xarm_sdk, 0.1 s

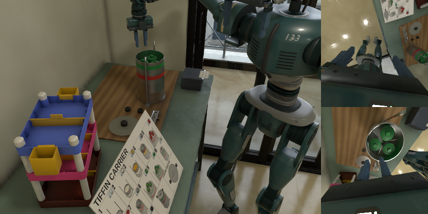R 287 -552 325, 3 7 -100, -92 39 0, 28. L 350 14 587, 0 0 -100, 0 -100 0, 110. Base. Camera 1067 475 916, -53 -61 -60, -75 66 -1
right.set_servo_cartesian([286.6, -551.9, 325.1, -180.0, 4.5, -113.0])
right.set_gripper_position(216)
left.set_servo_cartesian([349.7, 13.6, 587.3, -179.9, -0.1, 0.0])
left.set_gripper_position(850)
base.move(0.0, 0.0, 0.0)

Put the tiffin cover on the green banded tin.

right.set_servo_cartesian([288.5, -550.0, 325.7, -180.0, 4.3, -113.0])
left.set_servo_cartesian([352.2, 16.2, 586.3, -180.0, 0.0, 0.0])
base.move(25.6, 20.8, 0.1)
